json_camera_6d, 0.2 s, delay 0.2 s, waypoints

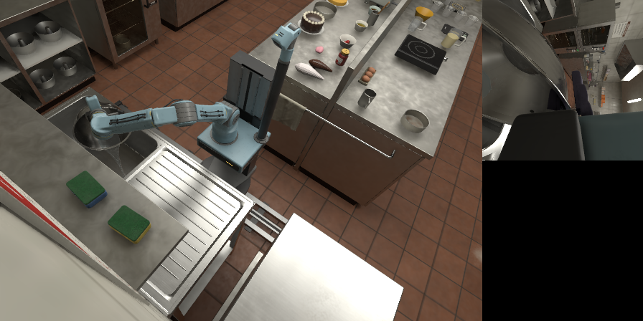R -651 -242 1257, -50 -57 65, -2 -75 -67, 13. Base. Camera 1273, 12 -54 -83
{"arm": {"position": [-0.651, -0.242, 1.257], "rotation": [-0.865, 0.351, -0.360, -0.025, -0.745, -0.666], "gripper": 0.013}, "base": [0.000, 0.000, 0.000]}

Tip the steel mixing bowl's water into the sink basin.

{"arm": {"position": [-0.620, -0.187, 1.236], "rotation": [-0.864, 0.352, -0.361, 0.111, -0.567, -0.817], "gripper": 0.000}, "base": [0.000, 0.001, 0.000]}
